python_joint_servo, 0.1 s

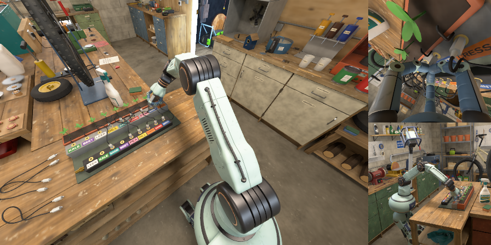R joints 15 44 68 46 69 137, 627 -6 977, 15 62 -77, -97 -6 -23, 0, tips 0 -8 133, 6 3 130, -7 7 133. Torso joints 267. Base. Camera 33 165 1511, 50 -37 -78, -60 -80 0
arm.servo_j([0.262, 0.775, 1.178, 0.795, 1.204, 2.383])
arm.gripper.move(0.000)
arm.move_thumb(0.000, -0.008, 0.133)
arm.move_index(0.006, 0.003, 0.130)
arm.move_middle(-0.007, 0.007, 0.133)
torso.move(0.267)
base.move(0.000, 0.000, 0.000)

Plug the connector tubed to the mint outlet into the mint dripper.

arm.servo_j([0.261, 0.790, 1.149, 0.787, 1.227, 2.402])
arm.move_thumb(0.000, 0.004, 0.124)
arm.move_index(-0.005, -0.003, 0.121)
arm.move_middle(0.008, -0.005, 0.119)
